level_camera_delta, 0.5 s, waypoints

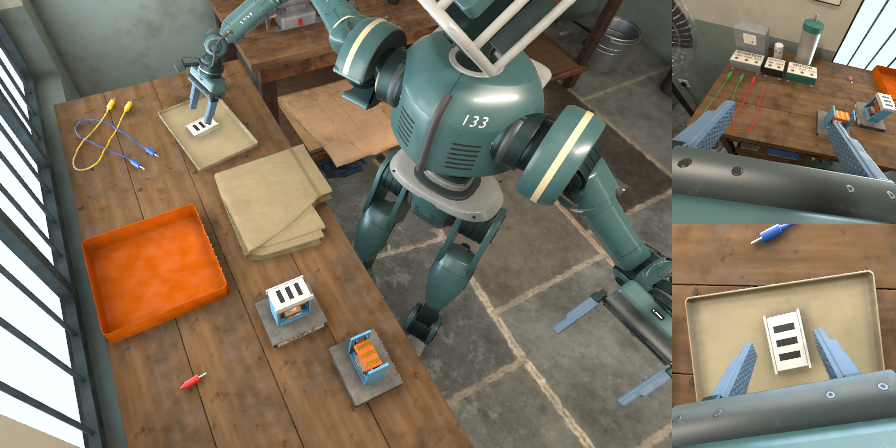R -353 896 1019, -33 90 -28, -66 -1 75, 68. L 401 637 218, -75 48 -44, -48 5 87, 110. Base. Camera 964, 4 82 58, 100 -4 0

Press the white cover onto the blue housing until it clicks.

R499515499500500499500 L500500500 B500500500
